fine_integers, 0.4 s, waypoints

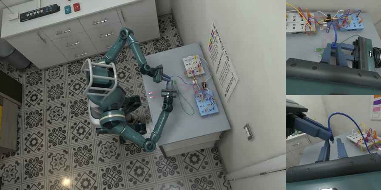R 513 1 150, 32 95 0, 95 -32 -2, 20. L 506 12 181, 71 -24 -66, -33 -95 0, 15. Base. Camera 405 -749 1699, -7 41 -91, 97 -19 -16
51347,131,15037,-14536,-10253,-14313,2031,50577,1164,18130,27066,-4546,12284,1482,0,0,0

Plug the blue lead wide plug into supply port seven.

51000,-567,15052,-14534,-10254,-14317,2031,50559,1168,18137,27062,-4549,12285,0,0,-10,-1
